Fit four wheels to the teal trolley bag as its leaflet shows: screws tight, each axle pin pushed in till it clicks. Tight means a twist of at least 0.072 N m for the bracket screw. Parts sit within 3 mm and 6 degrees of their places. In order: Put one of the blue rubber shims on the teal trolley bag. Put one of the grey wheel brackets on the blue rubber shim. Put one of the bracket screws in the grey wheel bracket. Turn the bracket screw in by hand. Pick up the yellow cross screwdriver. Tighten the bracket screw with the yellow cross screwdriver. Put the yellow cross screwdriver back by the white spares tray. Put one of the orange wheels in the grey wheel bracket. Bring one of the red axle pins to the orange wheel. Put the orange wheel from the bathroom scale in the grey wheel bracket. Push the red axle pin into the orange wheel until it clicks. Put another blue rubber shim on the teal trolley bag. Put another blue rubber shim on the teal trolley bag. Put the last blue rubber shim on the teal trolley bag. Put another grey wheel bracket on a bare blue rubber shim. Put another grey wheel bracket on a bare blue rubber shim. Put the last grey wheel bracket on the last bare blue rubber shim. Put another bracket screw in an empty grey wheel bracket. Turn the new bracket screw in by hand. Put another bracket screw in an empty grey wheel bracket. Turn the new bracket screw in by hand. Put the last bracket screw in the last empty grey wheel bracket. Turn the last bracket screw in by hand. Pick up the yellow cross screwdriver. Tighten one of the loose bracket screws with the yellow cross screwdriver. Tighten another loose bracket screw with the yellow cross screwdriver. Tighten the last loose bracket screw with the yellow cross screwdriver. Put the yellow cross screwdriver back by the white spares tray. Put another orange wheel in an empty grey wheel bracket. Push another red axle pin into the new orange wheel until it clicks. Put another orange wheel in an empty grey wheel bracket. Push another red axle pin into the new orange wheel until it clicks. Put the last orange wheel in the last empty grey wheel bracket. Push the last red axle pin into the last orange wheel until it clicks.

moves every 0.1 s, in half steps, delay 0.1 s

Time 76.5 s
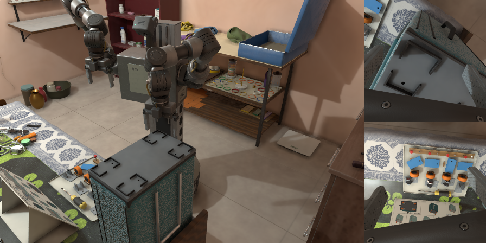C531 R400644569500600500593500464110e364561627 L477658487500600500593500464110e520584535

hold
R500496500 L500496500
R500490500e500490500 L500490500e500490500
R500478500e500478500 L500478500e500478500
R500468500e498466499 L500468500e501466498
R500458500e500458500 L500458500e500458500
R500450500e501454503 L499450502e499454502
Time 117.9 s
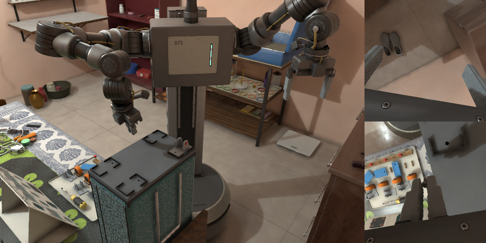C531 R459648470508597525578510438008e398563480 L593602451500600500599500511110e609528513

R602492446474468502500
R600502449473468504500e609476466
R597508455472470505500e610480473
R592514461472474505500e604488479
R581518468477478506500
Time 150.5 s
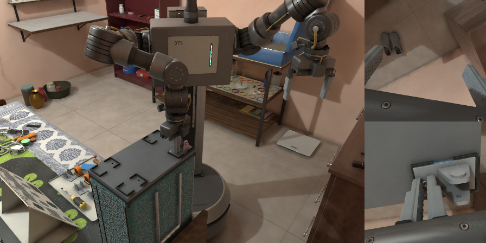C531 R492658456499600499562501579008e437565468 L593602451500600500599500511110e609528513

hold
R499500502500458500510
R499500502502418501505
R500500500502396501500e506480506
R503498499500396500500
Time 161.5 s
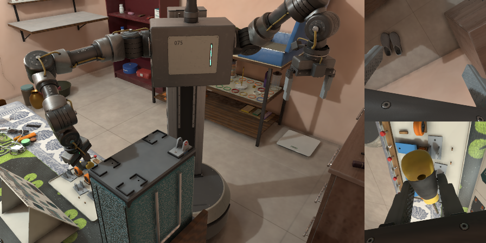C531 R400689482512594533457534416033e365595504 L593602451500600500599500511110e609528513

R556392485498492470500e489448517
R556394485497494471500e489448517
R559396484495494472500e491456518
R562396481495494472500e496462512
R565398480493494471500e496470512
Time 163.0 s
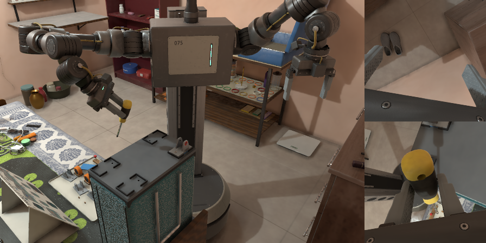C531 R456619465569571515495525403033e365573507 L593602452500600500599500511110e609528513

R607450466480498473500
R610462464478498473500
R613480463477498474500
R610496464477500474500
R597510468480500478500e535524455
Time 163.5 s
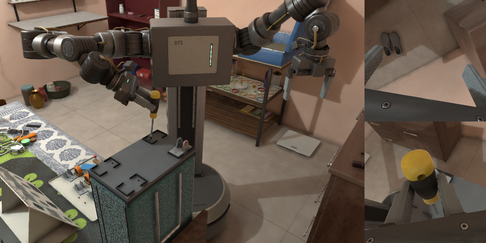C531 R483613457582557505501507400033e374576496 L593602452500600500599500511110e609528513

R575522474483500482500e531526464
R545522483489500487500
R520514493
hold
hold
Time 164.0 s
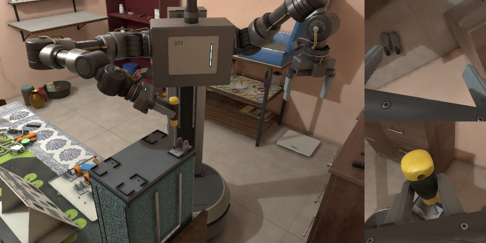C531 R491616454586551502502500400033e378580490 L593602451500600500599500511110e609528513

hold
R507512508499498502500
R512522516499496502500
R510522515500496500500
R503516506
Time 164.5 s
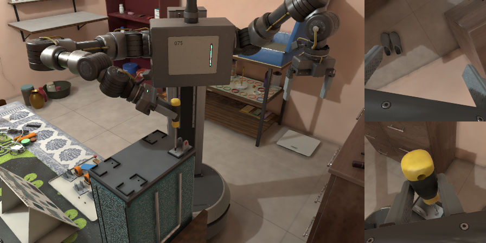C531 R493619456586551503504500400033e379581489 L593602451500600500599500511110e609528513

R499510502500502500500
R498506499500506500500
R500504500500516500500
R500504500500528500500
R500504500500536500500
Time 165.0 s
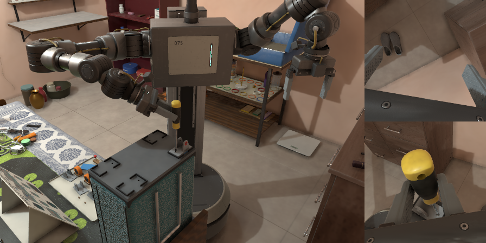C531 R493620456586551494493499400033e377582491 L593602452500600500599500511110e609528513

R500504500502538501500
R500504500502540501500
R500504500502540501500
R498504499503542499500e510480494
R498504499503542499500
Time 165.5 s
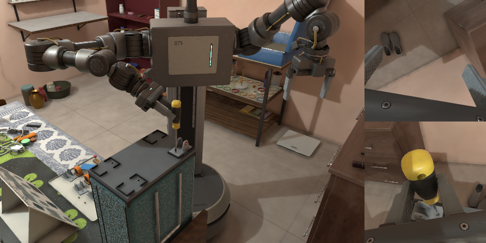C531 R493620456579550466461499408033e376581492 L593602452500600500599500511110e609528513

R500504500503542499500
R500504500502538501500
R500504500502514501500
R500502500503492499500
R498496499503486499500
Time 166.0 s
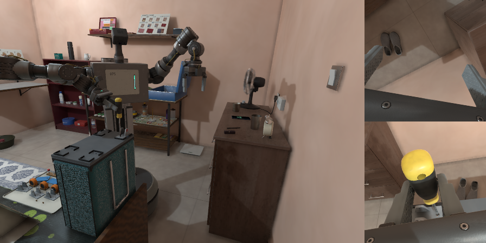C518 R424559477585550483481499402033e307516464 L519541512500600500587500549110e509467575

R499490498
R497480493
R493476488
R492482491
hold
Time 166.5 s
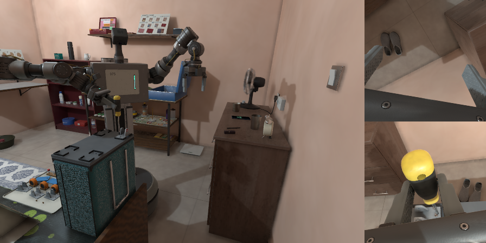C518 R423555476585551486484499401033e304515466 L519541512500600500587500549110e509467575

hold
hold
hold
hold
R467486488508500509500
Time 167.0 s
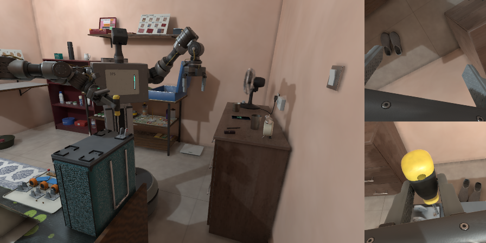C518 R423555476585551486484499401033e304515466 L519541512500600500587500549110e509467575

R433476475512500518500
R403478466516500523500
R391494467519500526500
R384512468517500527500e429496545
R385526470517500527500
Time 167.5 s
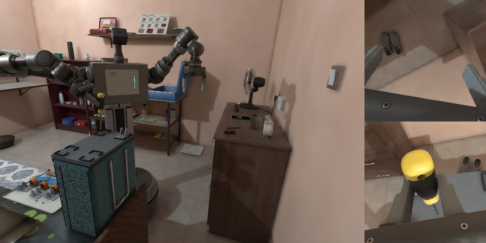C518 R401553468574567494484509402033e287511475 L518540512500600500587500549110e509467575

R386540474516498529500
R390550479516498529500
R392560482516498529500
R395568485514498530500
R399574487513498528500
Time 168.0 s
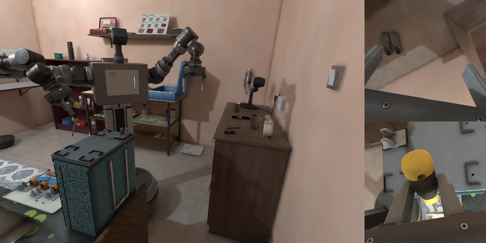C518 R371568463554584506482519403033e277516482 L518540512500600500587500549110e509467575

R403580489513498528500
R408584492510498528500e491510508
R411588495510498528500
R415590497509498526500
R418596497507498528500
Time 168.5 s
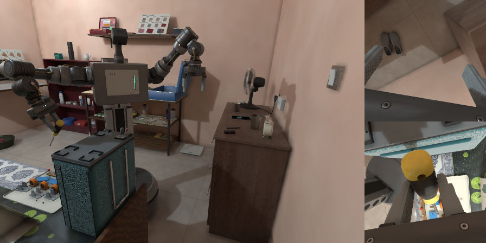C518 R349589461534593515479523405033e274520484 L518541512500600500587500549110e509467575

R423596498507498528500
R428598500507498528500
R432598501504498527500
R434600502503498526500
R437602502503498526500e522520480
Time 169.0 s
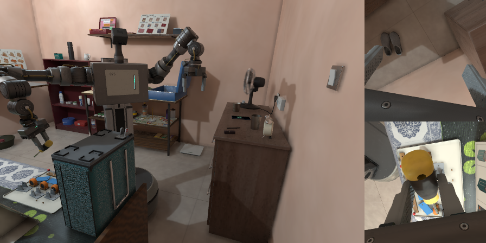C518 R333612461514597520476523406033e276526481 L518541512500600500587500549110e509467575

R439604501501498527500e528522474
R444604501500498526500e534524472
R446606503499498524500e534536472
R448606503497498525500e540544473
R451608504497498525500e542558476
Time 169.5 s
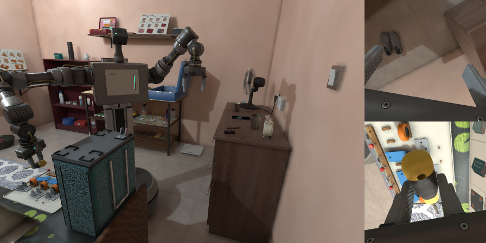C518 R317642461489597521473517405033e285534475 L518541512500600500587500549110e509467575

R458608503497500525500e548566477
R461608503496500524500e549576481
R467610504495500525500e551582487
R470608504493500523500
R474610503493500523500
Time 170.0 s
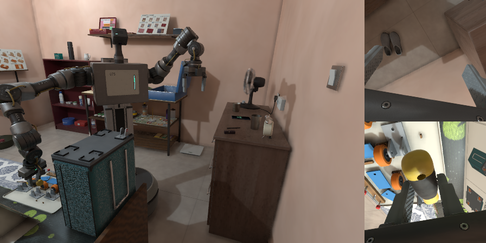C518 R308670462469593518470508405033e298553470 L518540512500600500587500549110e509467575

R480602501493500523500
R487586500494500521500
R494566499493500513500
R497536500
R500512500
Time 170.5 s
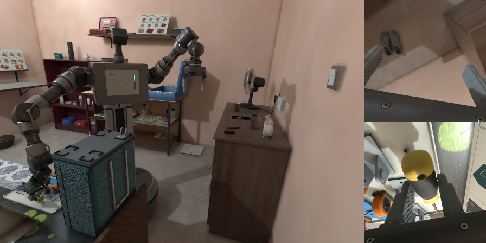C518 R305687462458590514469500405033e313570471 L518541512500600500587500549110e509467575

R500500500500500500500
R500498500501500502500
hold
hold
R501516502
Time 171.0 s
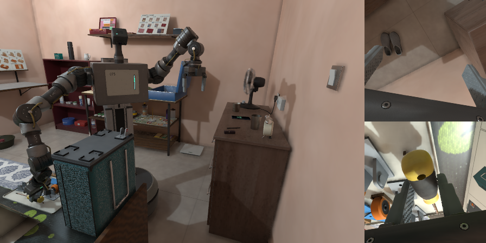C518 R305687462457589514469501405033e313571471 L518541512500600500587500549110e509467575

R501532502
R500536500
R499528498
R500518500
R500510500
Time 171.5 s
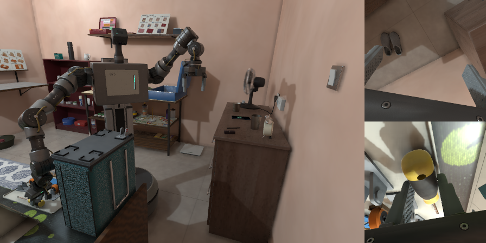C518 R305695463457589515469501405033e318577473 L518541512500600500587500549110e509467575

R500504500
hold
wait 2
R500500500500500500511
hold
hold
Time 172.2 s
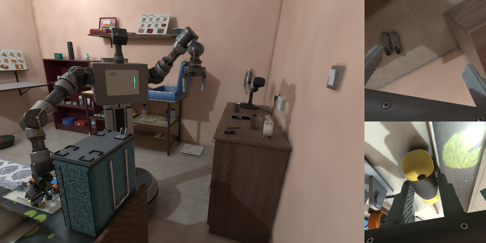C518 R305695462457589514469501405042e318578473 L518541512500600500587500549110e509467575

hold
R500480500
R500448500
R502434506499500496500
R506446521494500487500
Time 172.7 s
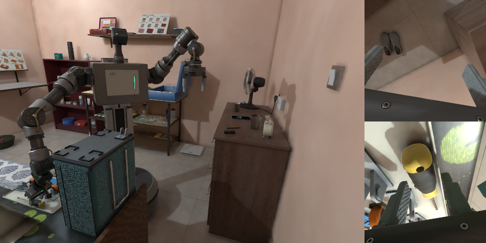C518 R305689462457589514470501405044e312570471 L518541512500600500587500549110e509467575

R512462537492500478500
R517472553492500471500
R522478565492500468500
R524484571491500466500
R528490573491498466500
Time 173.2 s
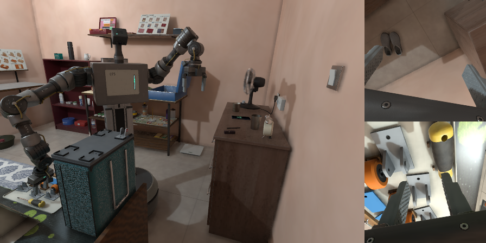C518 R310680476480598506470500405044e290559477 L518541512500600500587500549110e509467575

R526496569490498469500
R522502562491500474500
R518508550493500482500
R512510534497500490500
R505506516
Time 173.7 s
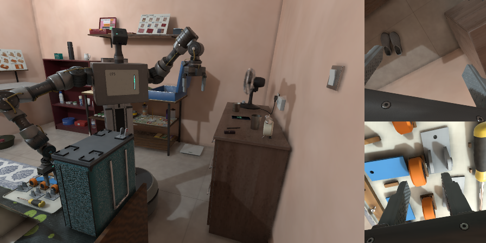C518 R315680489499600500471499404044e279559484 L518540512500600500587500549110e509467575

R501502504500500497500
hold
hold
R500500500500500500490
hold
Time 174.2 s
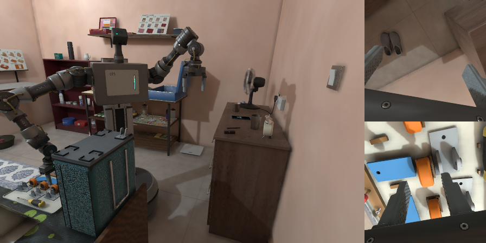C518 R315680490500600500471500404044e279559485 L518541512500600500587500549110e509467575

hold
hold
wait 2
R500504500
R497522503
R491540505
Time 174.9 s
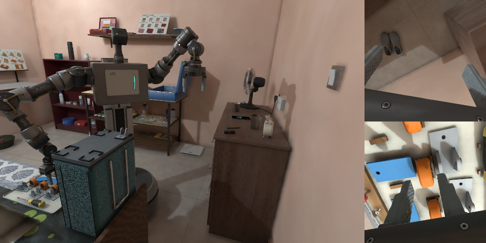C518 R315682490500600500471500404034e280560484 L518541512500600500587500549110e509467575

R491544505
R497532500
R500516500
hold
R500506500500500500500
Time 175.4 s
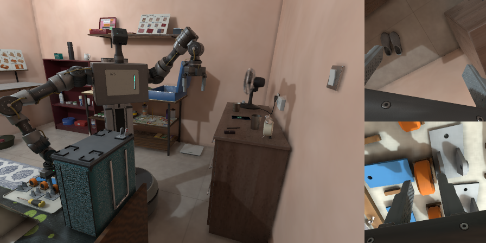C518 R314688490500600499471499404034e282564485 L519541512500600500587500549110e509467575

hold
hold
R500506500502500499466
hold
hold
hold
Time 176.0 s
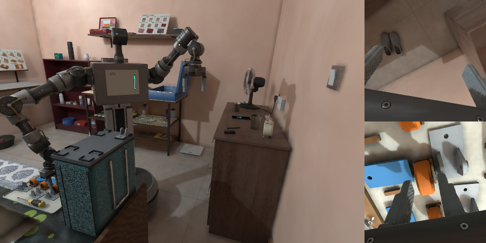C518 R314688490500600498471498404021e281564485 L519541512500600500587500549110e509467575

R501508504
hold
R501496504
R500474503
R503444503506494498500
R505418503512486496500
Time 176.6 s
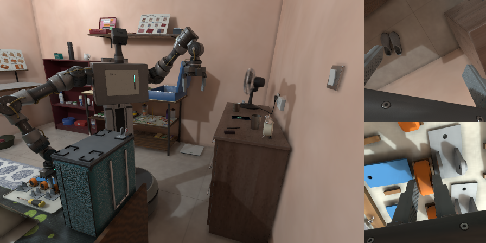C518 R314683490501600500472500404021e279560485 L518541511500600500587500549110e509467575

R512402498516478492500
R516394495521474488500
R521390491521472488500
R526388487520470486500
R531388488517470486500
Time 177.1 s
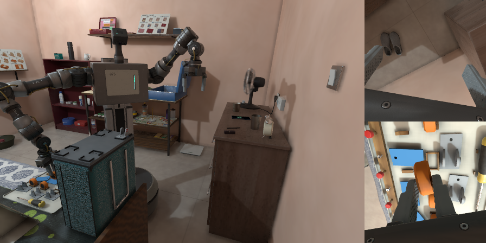C518 R318660489507599514491515402021e270545488 L518541512500600500587500549110e509467575

R536388487514470486500
R540392486511472488500
R544394485510472487500e507466487
R550394482508472488500
R553396483506472488500
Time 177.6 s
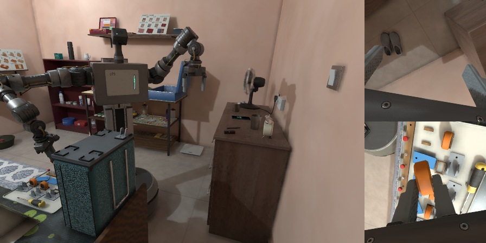C518 R327632485514595527519524405021e269535488 L518541512500600500587500549110e509467575

R560400485506472488500
R565402485503470487500
R570406484501470489500
R575408485498472488500e550456460
R579414490497472490500e556436457
